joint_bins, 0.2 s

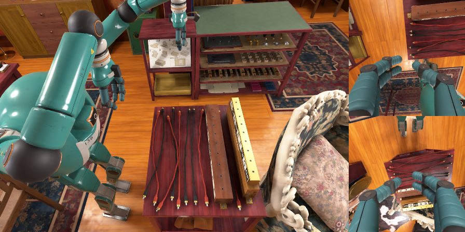R joints 131 50 -58 92 124 -115 -6, 362 -62 449, 0 0 -100, 0 100 0, 20, tips 0 -19 145, 12 18 146, -12 18 146. L joints 124 76 -76 71 -73 115 -64, 504 354 404, 0 0 -100, 0 -100 0, 20, tips 0 19 146, 12 -18 146, -12 -18 146. Torso joints 450. Base. Camera 641 -471 888, -15 63 -76, 99 16 -6

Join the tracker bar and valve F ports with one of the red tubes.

129 130 129 131 130 128 131 42 128 128 128 128 128 128 128 128 128 129 131 129 133 129 128 131 40 128 128 128 128 128 128 128 128 128 128 130 128 129
